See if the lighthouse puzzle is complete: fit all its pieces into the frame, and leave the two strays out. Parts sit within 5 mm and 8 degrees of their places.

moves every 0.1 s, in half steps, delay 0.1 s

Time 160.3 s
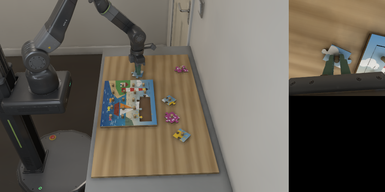C543 R492739557500600500534500406013e438606552

hold
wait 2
R500466498
R499438494
R502442471500496500500
R507464444500494500500
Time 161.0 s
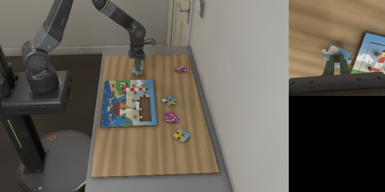C543 R492730554500600500535500406013e433601548

R515478415500492500500
R517486392500488500500
R520492380500486500500
R519494376498486500500
R520498380498488500500
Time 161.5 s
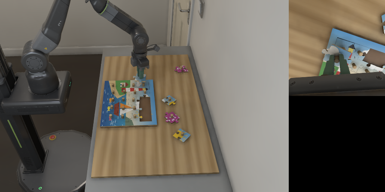C543 R498726522500600500546501411013e435599533

R519500388500488498500
R515504404500490498500
R511506425498492500500
R507512452498494500500
R504520473
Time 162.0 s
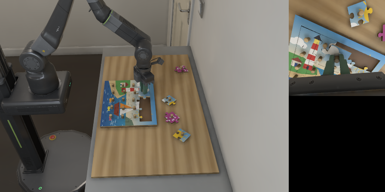C543 R501728501500600501553501415013e440603521

R500532490
R500540498
R498528500
hold
hold
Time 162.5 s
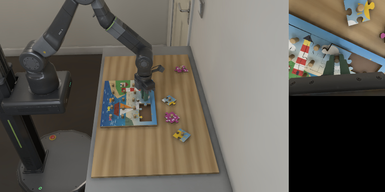C543 R501736500500600500553500415013e444606520

hold
hold
hold
R498500502
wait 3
R498498502500498500500
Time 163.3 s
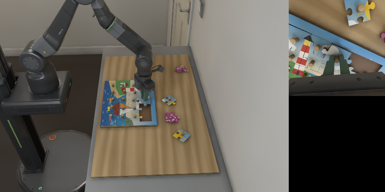C543 R501736500500600500553500415013e444606520

R498500500
R498504500
R498506500
R498508500
R498508500
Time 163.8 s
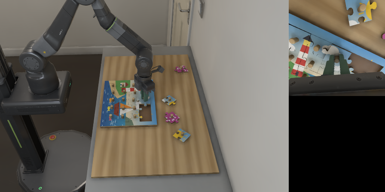C543 R501737500500600500554500416013e445607520

R498506500
hold
hold
R498498500500500500515
hold
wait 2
